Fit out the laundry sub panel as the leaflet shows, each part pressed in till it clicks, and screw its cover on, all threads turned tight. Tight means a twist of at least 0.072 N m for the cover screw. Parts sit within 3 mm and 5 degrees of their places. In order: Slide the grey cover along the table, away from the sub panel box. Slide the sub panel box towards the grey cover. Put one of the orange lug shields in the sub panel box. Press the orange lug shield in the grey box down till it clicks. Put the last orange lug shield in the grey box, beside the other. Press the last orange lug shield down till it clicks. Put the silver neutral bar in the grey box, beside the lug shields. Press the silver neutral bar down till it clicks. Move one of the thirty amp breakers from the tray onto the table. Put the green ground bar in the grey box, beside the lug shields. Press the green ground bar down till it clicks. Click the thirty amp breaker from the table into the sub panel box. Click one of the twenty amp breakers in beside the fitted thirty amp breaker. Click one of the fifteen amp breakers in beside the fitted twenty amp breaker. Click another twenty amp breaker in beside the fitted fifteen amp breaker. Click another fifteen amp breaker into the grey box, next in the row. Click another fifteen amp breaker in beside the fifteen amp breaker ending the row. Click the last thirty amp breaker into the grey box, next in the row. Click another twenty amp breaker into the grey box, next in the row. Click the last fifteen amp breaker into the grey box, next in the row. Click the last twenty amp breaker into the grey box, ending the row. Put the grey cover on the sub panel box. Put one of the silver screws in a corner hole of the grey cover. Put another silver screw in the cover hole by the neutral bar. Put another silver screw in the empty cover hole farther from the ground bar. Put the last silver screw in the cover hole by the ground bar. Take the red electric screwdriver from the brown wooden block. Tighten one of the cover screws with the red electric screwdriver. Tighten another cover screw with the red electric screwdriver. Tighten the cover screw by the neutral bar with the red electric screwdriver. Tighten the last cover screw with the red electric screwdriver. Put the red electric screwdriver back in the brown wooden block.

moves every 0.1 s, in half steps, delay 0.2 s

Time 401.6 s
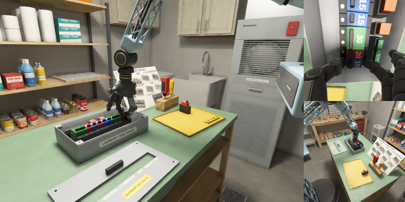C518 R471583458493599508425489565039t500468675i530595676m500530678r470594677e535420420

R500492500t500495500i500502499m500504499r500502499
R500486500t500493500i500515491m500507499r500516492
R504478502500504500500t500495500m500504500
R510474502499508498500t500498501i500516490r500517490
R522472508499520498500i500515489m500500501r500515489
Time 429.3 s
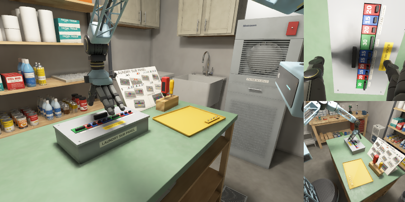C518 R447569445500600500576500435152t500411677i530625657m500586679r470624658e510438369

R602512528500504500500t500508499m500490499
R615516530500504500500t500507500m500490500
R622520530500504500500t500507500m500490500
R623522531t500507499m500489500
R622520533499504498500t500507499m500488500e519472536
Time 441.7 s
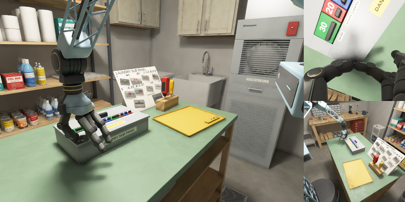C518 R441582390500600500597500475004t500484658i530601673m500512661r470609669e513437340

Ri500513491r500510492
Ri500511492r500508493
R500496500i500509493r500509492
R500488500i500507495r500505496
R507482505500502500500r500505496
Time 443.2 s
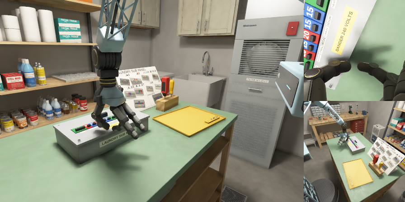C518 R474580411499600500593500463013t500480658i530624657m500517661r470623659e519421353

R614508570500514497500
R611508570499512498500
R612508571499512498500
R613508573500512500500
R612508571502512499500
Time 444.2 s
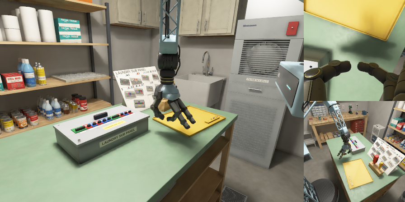C518 R528585445500600500583500444013t500480658i530624657m500517661r470622659e532410398

R612510571499512498500
R612508571499512498500
R612508571502514499500
R611508570502514499500e551510585
R614508570500514500500e549516579
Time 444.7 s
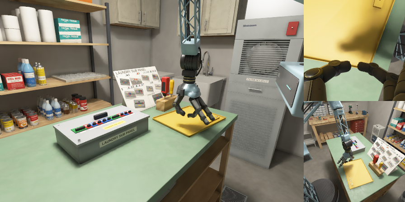C518 R557587463500600499577500436013t500480658i530624657m500517661r470622659e545411424

R611510570500512500500e549520576
R607512568500512500500e553522575
R596514561502510499500
R578520548500508500500
R551522531500506500500
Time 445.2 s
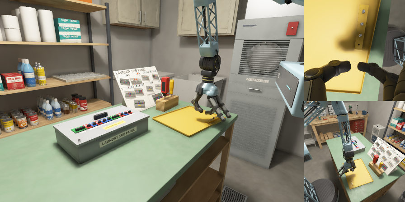C518 R584589481500600500569500427013t500480658i530624657m500517661r470622659e558415443

R525520518
R509516505502502499500
hold
hold
hold
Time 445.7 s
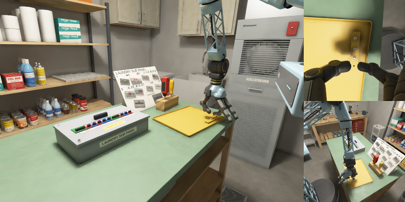C518 R594594487500600500566500425013t500480658i530624657m500517661r470622659e562420450

R500510500
R500522500
R500532500
R500534500
R499526498
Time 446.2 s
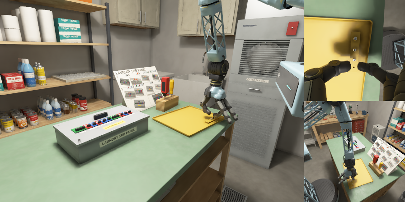C518 R594597487500600500566500425013t500480658i530624657m500517661r470622659e563422453

R502514499
hold
hold
hold
Rt500502500m500498500r500502498
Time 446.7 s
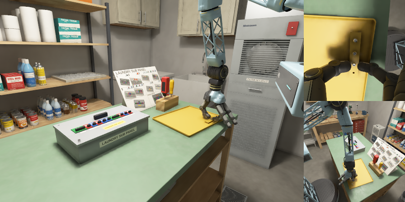C518 R594602486500600500566500425013t500480658i530624657m500517661r470622659e564425455

Rt500505500m500494500
hold
Rt500505500m500494500r500503497
Rt500504499m500494499
Rt500504499
Rt500500499m500497498r500503497
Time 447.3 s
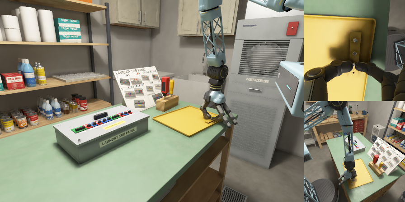C518 R594602486500600500566500425002t500485658i530624657m500511661r470621660e564425455

Rt500502498i500496504m500495497r500499501
Ri500492507r500496503
R500498500t500504498i500491507m500495498r500494505
R500494500i500492506r500494505
R500488500i500494505r500493505
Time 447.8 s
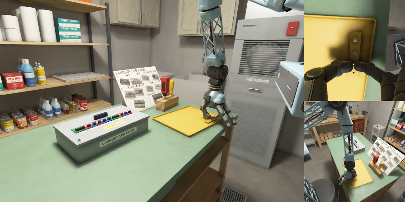C518 R594601486500600500566500425001t500485658i530618663m500509660r470617664e564425455

R500486500t500503498i500492505r500496503
R500482500
R500480500r500497502
R500486500t500504498i500494503r500498501
Ri500494503
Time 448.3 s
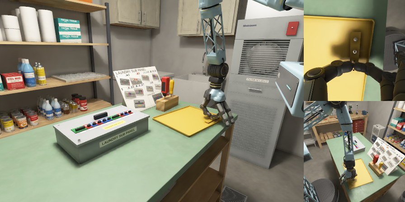C518 R594598486500600500566500425000t500485658i530607670m500508660r470611668e563422453

R500500500i500494503r500498501
Ri500496502r500496502
hold
R500492500r500496502
R500476500r500496502
R500450500r500495502
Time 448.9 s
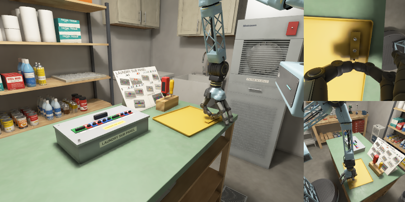C518 R594597486500600500566500425000t500486658i530600673m500508660r470605671e563421452

R500424500
R486406499500496500500
R463398496500488500500
R428418491498476501500e460450409
R395454488498464501500
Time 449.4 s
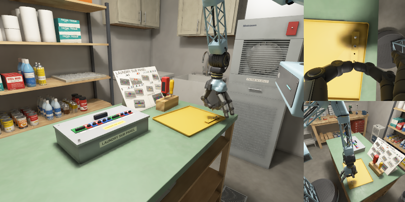C518 R592580486499600501567501426000t500486658i530600673m500508660r470600673e561408438

R372488485498456501500
R364500484498454501500
R364502484500454503500
R364500484498454504500
R365500483499454506500
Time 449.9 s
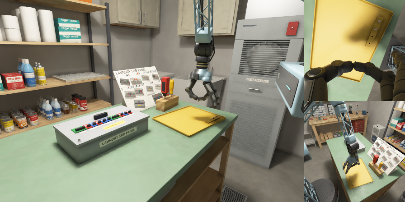C518 R564572483498600499588501452000t500486658i530600673m500508660r470600673e549405422

R365500483501452504500
R365500483501454504500
R364500484501454504500
R365502486502454506500
R368500486502454506500
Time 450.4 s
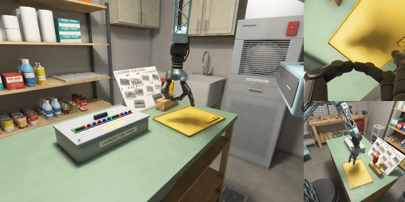C518 R530572479496600498600503491000t500486658i530600673m500508660r470600673e539409413

R367498482501454507500
R367500479501454504500
R370500467501454504500
R376500452500454503500
R380498438500454503500
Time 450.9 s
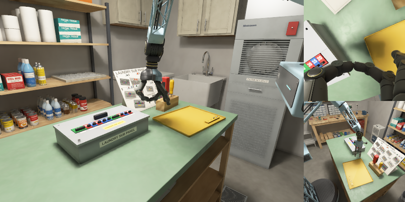C518 R496572475494600497594506532000t500486658i530600673m500508660r470600673e531416407

R383500432498454501500
R384502430497454503500e467534465
R385500428497454503500e466536468
R385500428497454503500
R386498430497456503500
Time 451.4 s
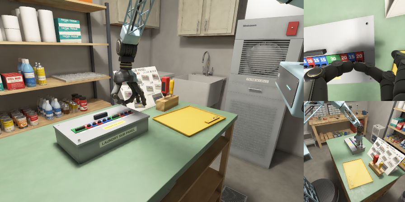C518 R466572459495600493574508567000t500486658i530600673m500508660r470600673e522424398

R386502430497456503500
R385502428497454503500
R384500427495454504500t500504497m500497499
R384500430495454504500
R389500433494456505500
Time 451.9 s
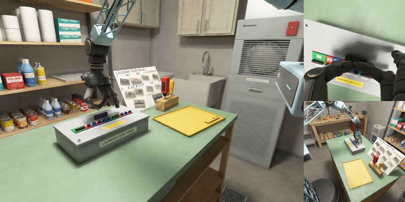C518 R434572439499599489538511592000t500486658i530600673m500508660r470600673e514438393

R392502433494458505500
R405508440497462505500
R425522452497470505500
R449530469495480504500
R476530486
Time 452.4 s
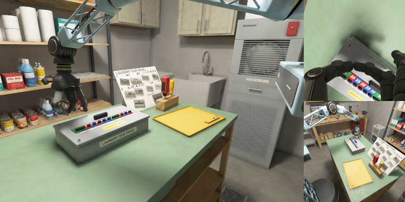C518 R409573423501599486503514599000t500486658i530600673m500508660r470600673e507460392

R493520498500498503500
R500508500
hold
hold
hold
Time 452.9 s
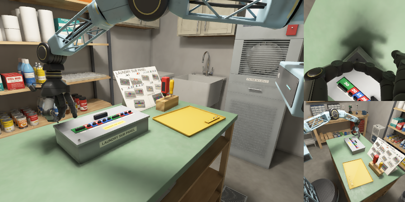C518 R405578421500599485499515599000t500486658i530600673m500508660r470600673e506467393

R498506501
R498510504
R498514504
R500510503
R502510499
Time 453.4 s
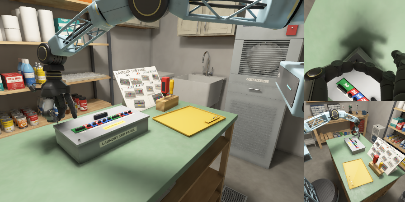C518 R405579422500599485499515599000t500486658i530600673m500508660r470600673e506469394

R502508499
R500508500
R501504502
R501502502
R501500502
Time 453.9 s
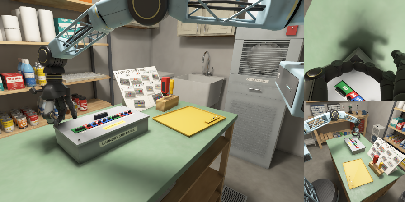C518 R405581422500599485499515599000t500486658i530600673m500508660r470600673e505471394

hold
R500502503
R499502506
hold
R501504504
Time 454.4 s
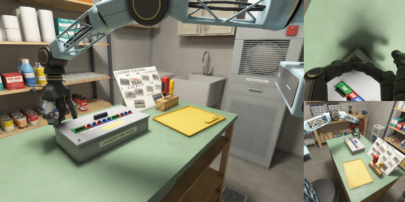C518 R405582422500599484499516599000t500486658i530600673m500508660r470600673e505471394

hold
R501502502
hold
hold
hold
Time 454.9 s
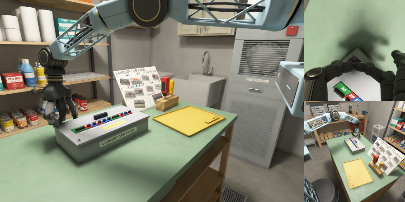C518 R405582423500599485499515599000t500486658i530600673m500509660r470600673e505472394

Rt500502498m500498499
Rt500501500m500499500
Rt500499500m500501500
Rt500499500
Rt500498500m500502500
Rm500502500
Rt500495500i500503498m500506500r500503498
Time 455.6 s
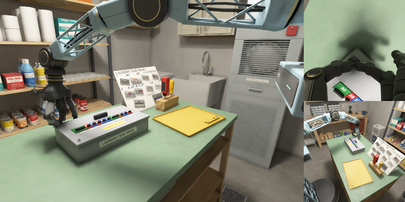C518 R405582423500599485499515599003t500484658i530600673m500510661r470600673e505472395

Ri500513492m500507500r500513493
Rt500497500i500516490r500515491
Ri500514491r500514491
Rt500500499i500511492r500513490
Ri500509494r500510492
R500496500i500507495r500507494
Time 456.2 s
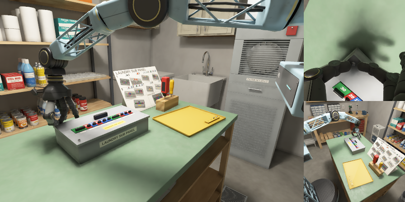C518 R405582423500599485499515599014t500480658i530617663m500517661r470617663e505472394

R500488500i500505496m500500499r500504497
R500484500
R500484500
R500492500i500502498
hold
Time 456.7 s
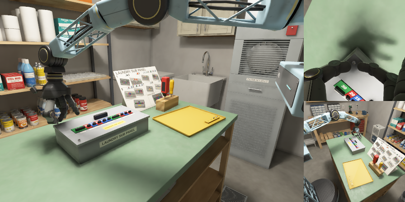C518 R405580423500599485499515599013t500480657i530623659m500517660r470625657e506470394

hold
R507484502500502500500
R515470506499504498500
R539462513500514497500
R562470522502522496500
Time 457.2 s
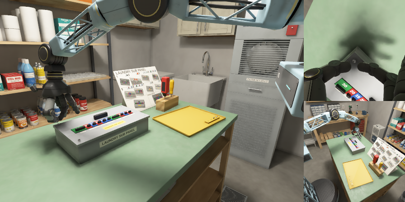C518 R406577423500599484501516599013t500480657i530623659m500517660r470625657e506466394

R586478530502530496500
R601486536503534495500e524402485
R614494542502540493500
R618498541504542492500
R623498544504544492500
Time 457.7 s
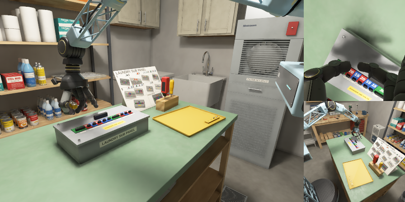C518 R430572432499599486531514594013t500480657i530623659m500517660r470625657e512441392

R626498544504544492500
R627498546502544493500
R627500546502544493500
R626500547504544492500
R626500544504544492500
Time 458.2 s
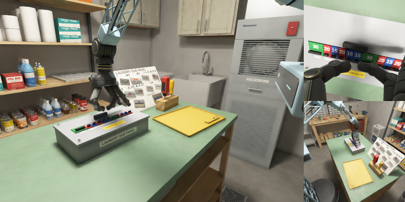C518 R462572443499599488565509575013t500480657i530623659m500517660r470625657e521423393

R626498544504544492500
R626498544503544495500
R626500547503544495500
R625500546503544495500
R625500543502544493500e524478520
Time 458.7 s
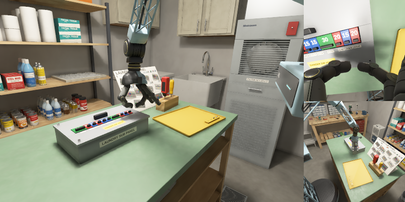C518 R491572453499600491588505548013t500480657i530623659m500517660r470625657e529413397

R626500544503544495500e525482524
R626500544503544495500e527482530
R627498546502546496500e529484536
R626498544502546496500e529486539
R626500544502544496500
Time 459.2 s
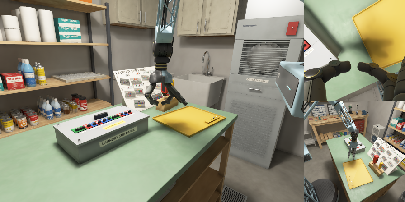C518 R523572464499600494599501510013t500480657i530623659m500517660r470625657e537407405

R625500546505544496500
R626500547505544496500
R626500544503544497500
R626500544502544496500
R626500544503546497500
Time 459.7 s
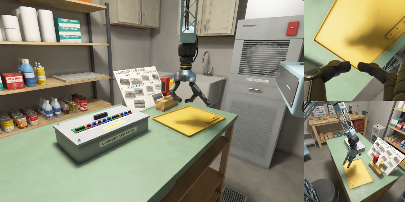C518 R555572476499600496596500471013t500480657i530623659m500517660r470625657e547404418

R625500543503546497500
R626504544503544497500
R625512543503544497500
R611538539502538499500
R586570530503530500500
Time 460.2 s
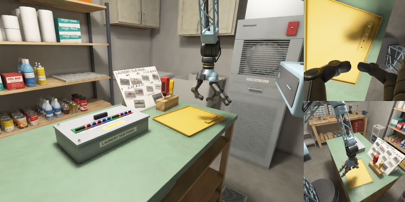C518 R587573487500600499577499436013t500480657i530623659m500517660r470625657e558406433

R556588521502520499500e527566584
R526586510502510499500e513562564
R507564502
R500542497
R500520500
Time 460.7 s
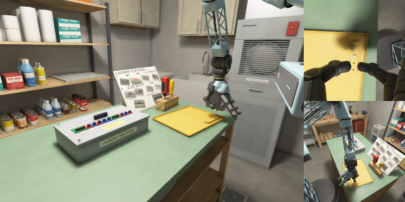C518 R600592491500600499566499425013t500480657i530623659m500517660r470625657e564420452

hold
hold
hold
R500500500
R500502500
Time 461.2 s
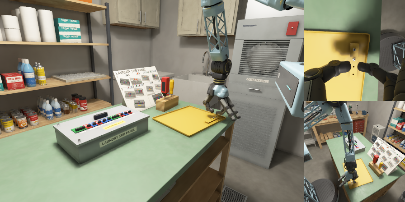C518 R600594491500600500566500425013t500480657i530623659m500517660r470625657e565422454

R500510500
R500520500
R499530498
R497532500
R499524498
hold
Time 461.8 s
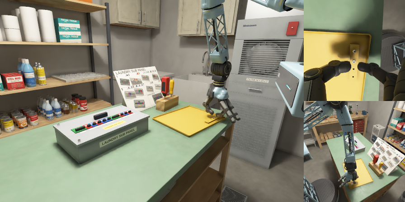C518 R600600491500600500566500425013t500480657i530623659m500517660r470625657e566425457

R500502500
hold
Rt500501500i500502498m500499500
Rt500505500m500495500
hold
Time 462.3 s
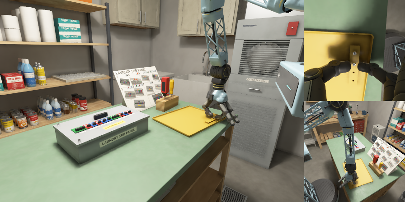C518 R600601491500600500566500425013t500480657i530623659m500517660r470625657e566427458

Rm500495500
Rt500504500m500495500
Rm500495500
Rt500503500m500495500
Rt500500499m500498499
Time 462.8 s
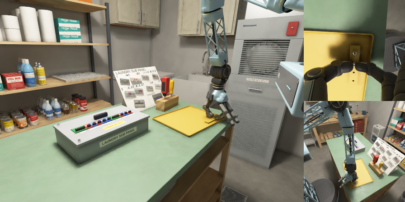C518 R600601491500600500566500425002t500486658i530622659m500511660r470625657e566427458

Rt500502498i500499500m500496497r500497503
Ri500495504r500493506
Rt500504498i500494505m500495497r500493506
R500498500i500495504r500492506
R500494500i500497502r500492506
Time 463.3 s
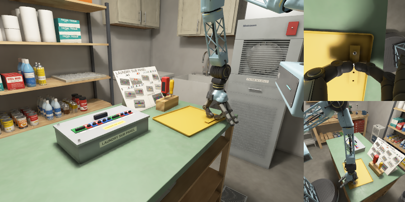C518 R600601491500600500566500425001t500485658i530615665m500510660r470619662e566427458

R500488500r500492506
R500486497t500503498r500492505
R500482497
R500482500i500502498r500496503
R501486502r500494503
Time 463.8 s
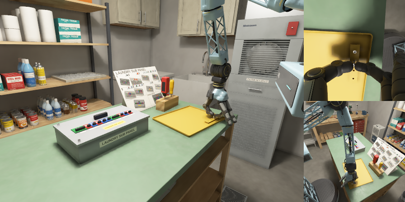C518 R600599491500600500566500425001t500485658i530608670m500510660r470608670e566424456

hold
Rr500499501
Rr500497501
hold
R492496496r500500499
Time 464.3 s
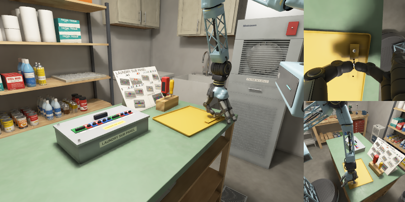C518 R600597491500600500566500425001t500485658i530605672m500510660r470604672e566423455

R479490494500498500500r500499500
R459486484500496500500
R437482476500494500500
R415482468500492500500
R397480462500490500500
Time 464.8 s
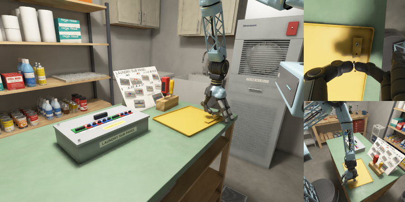C518 R590594488500600500568500427001t500485658i530605672m500510660r470600673e561420450

R386478458500490500500
R382476457500490500500
R382478457500488500500
R382478457500488500500
R383478458500488500500e436498405
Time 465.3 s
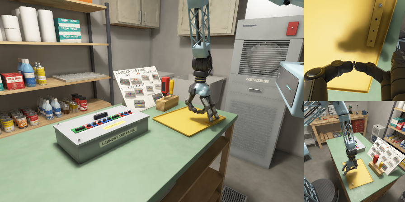C518 R561588477500600500575500434001t500485658i530605672m500510660r470600673e545416431

R383478458500490500500
R382480457500490500500
R383478458500488500500
R383478458500488500500
R383478458498488501500
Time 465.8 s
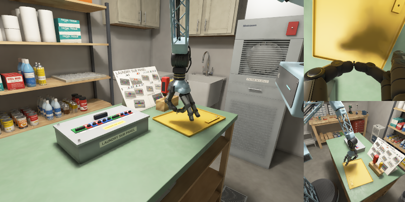C518 R535583468501600500580500440001t500485658i530605672m500510660r470600673e531416407

R385480457498490501500
R388480460500490500500
R397482462501490502500
R415488468501492502500
R442494480500494500500
